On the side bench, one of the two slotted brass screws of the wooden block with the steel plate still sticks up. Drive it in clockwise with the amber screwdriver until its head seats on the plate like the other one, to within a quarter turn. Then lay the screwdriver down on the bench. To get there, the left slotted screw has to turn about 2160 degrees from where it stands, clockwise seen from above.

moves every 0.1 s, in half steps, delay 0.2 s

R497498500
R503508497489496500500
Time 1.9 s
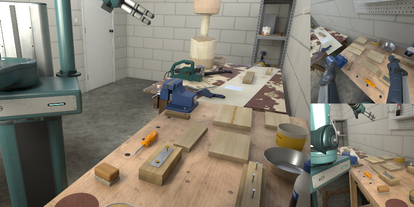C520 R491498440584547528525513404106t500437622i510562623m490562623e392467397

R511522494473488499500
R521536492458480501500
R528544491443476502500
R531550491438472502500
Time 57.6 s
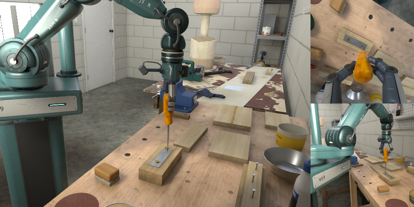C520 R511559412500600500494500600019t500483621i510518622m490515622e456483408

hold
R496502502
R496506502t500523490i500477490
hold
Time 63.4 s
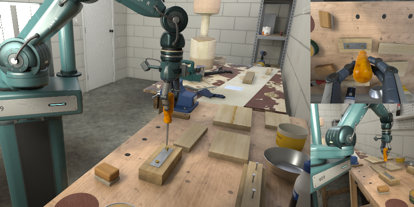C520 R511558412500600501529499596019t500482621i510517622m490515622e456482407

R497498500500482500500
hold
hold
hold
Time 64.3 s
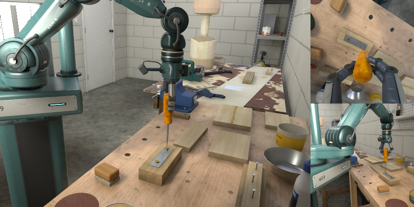C520 R511558412500600500494500600019t500482621i510517622m490515622e456482407

R497502500
R497506500
hold
hold
R499498501
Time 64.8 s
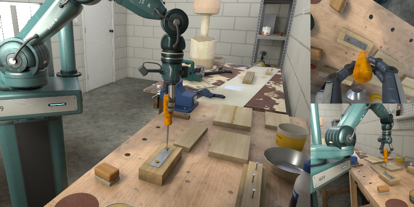C520 R511559411500600500494500600019t500483621i510517622m490515622e456483407

R499496501
R497496500
hold
hold
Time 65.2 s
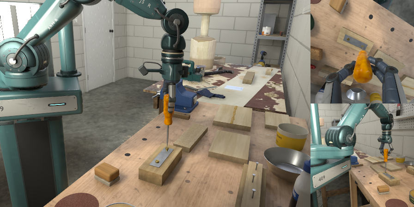C520 R511559412500600500494500600019t500483621i510517622m490515622e456483407

hold
R497502503
R499506501
hold
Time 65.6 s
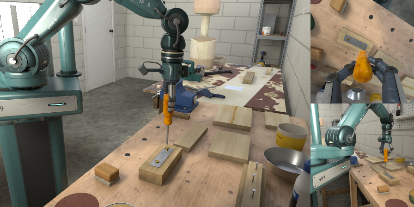C520 R511559411500600500494500600019t500483621i510517622m490515622e456482407

hold
R496498502
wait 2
R496504502
R494508503500502500500
R495508506500518500500
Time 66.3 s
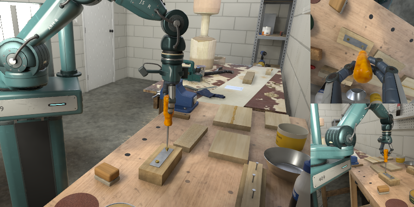C520 R511560412500600500494500600019t500483621i510517622m490515622e457483407

R496506504500542500500
R497506503500570500500
R499508501500594500500
R497508500501606501500e506506500
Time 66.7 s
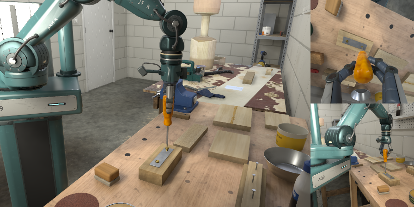C520 R511560412501600500509500600019t500483621i510517622m490515622e456482408

R497506500501608501500e506506500
R497506500500608500500
R497508500500608500500
R497508500500608500500
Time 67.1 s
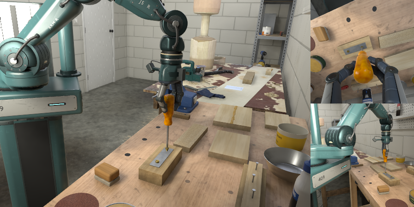C520 R511560412500600500573500568019t500483621i510517622m490515622e457482408

R497506500500608500500
R496506499501610501500
R496508499501610501500
R496508499500608500500
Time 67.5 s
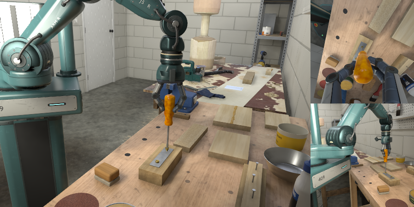C520 R511560412500600500600499496019t500483621i510517622m490515622e457481409

R497506500500608500500
R497508500500610500500
R497508500500610500500
R497506500500608500500
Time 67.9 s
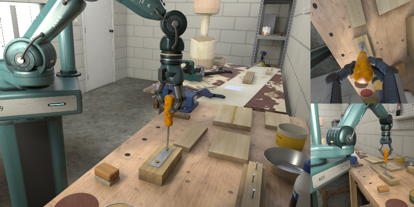C520 R511560412500600500566500425019t500483621i510517622m490515622e457480410

R497506500501598501500
R497506500501552501500
R497504500500502500500
R496500502500482500500
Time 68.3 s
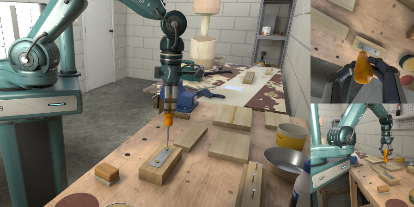C520 R511560412501600500496500400019t500483621i510517622m490515622e458479411

R494494503500482500500
R494488503500480500500
R494486503500470500500
R496490502500438500500
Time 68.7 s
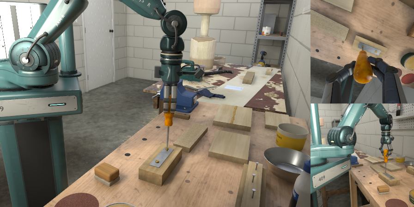C520 R511560413500600500501500400019t500483621i510518622m490515622e457479411

R496494499500404500500
R496498499500388500500
R496498499500384500500
R496498499500384500500
